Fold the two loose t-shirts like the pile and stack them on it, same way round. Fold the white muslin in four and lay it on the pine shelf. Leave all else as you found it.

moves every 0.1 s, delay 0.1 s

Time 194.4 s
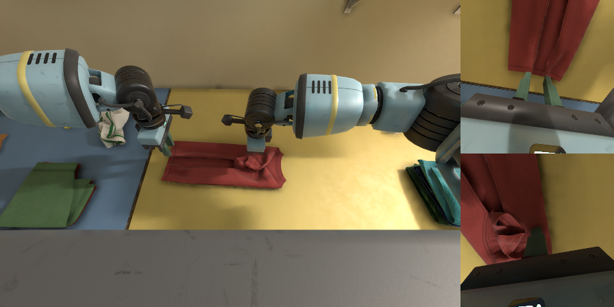C558 R519625330501599514506486599000e589549297 L454612322500600500494500400026e390535286 E500558

R500499491
R500499490
R500500489
R499500488
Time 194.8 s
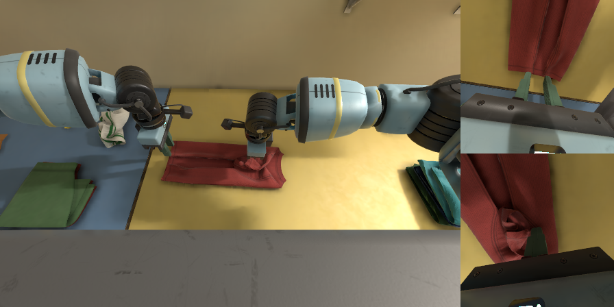C558 R519624325501599514506486599000e590549297 L454612322500600500494500400026e390535286 E500558

R499500488e501496500
R500499487
R500499486
R500500486
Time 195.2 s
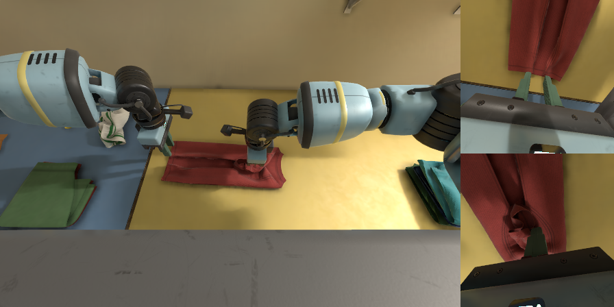C558 R519624321501599514506486599000e591548297 L454612322501600500494500400026e390535286 E500558

R500500485
R500500485
R500500485
R501500485
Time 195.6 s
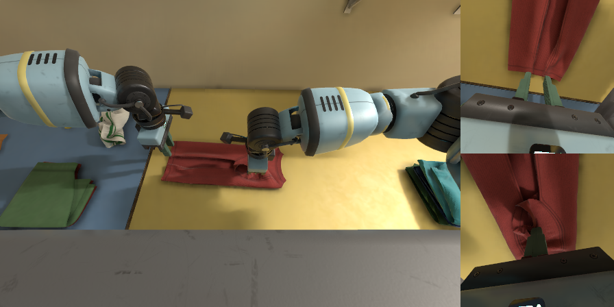C558 R519624314501599514506486599000e592548296 L454612322500600500494500400026e390535286 E500558

R501499484
R500499484
R500499485
R501499485
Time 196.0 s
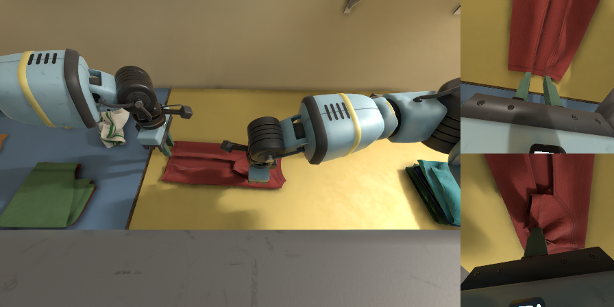C558 R519624307501599514506486599000e594549296 L454612322500600500494500400026e390535286 E500558

R501498485
R500496487499500500500
R500493489498500500500
R500490492497500500500
